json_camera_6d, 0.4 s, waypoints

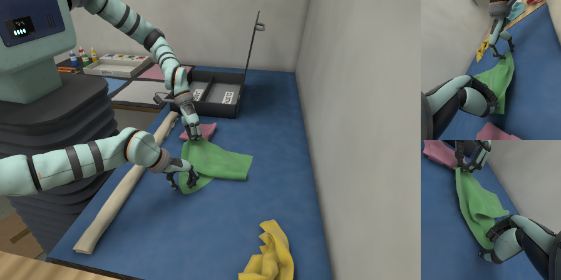R -79 128 701, 3 81 58, 94 -23 26, 25, tips 13 21 104, 18 58 105, 3 59 105. L -63 -7 832, 2 83 56, -58 -45 68, 0, tips 13 -35 103, 17 -46 104, 3 -48 104. Base. Camera 527, 0 -81 -58
{"right": {"position": [-0.079, 0.128, 0.701], "rotation": [-0.347, -0.539, 0.767, 0.937, -0.227, 0.265], "gripper": 0.025, "thumb": [0.013, 0.021, 0.104], "index": [0.018, 0.058, 0.105], "middle": [0.003, 0.059, 0.105]}, "left": {"position": [-0.063, -0.007, 0.832], "rotation": [-0.816, 0.334, -0.471, -0.577, -0.445, 0.684], "gripper": 0.000, "thumb": [0.013, -0.035, 0.103], "index": [0.017, -0.046, 0.104], "middle": [0.003, -0.048, 0.104]}, "base": [0.000, 0.000, 0.000]}

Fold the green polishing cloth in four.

{"right": {"position": [-0.079, 0.131, 0.703], "rotation": [-0.347, -0.540, 0.767, 0.937, -0.227, 0.265], "gripper": 0.025, "thumb": [0.013, 0.020, 0.104], "index": [0.018, 0.058, 0.106], "middle": [0.003, 0.058, 0.105]}, "left": {"position": [-0.063, -0.007, 0.832], "rotation": [-0.816, 0.334, -0.471, -0.577, -0.445, 0.684], "gripper": 0.000, "thumb": [0.014, -0.043, 0.100], "index": [0.017, -0.041, 0.102], "middle": [0.003, -0.045, 0.103]}, "base": [0.000, 0.000, 0.000]}
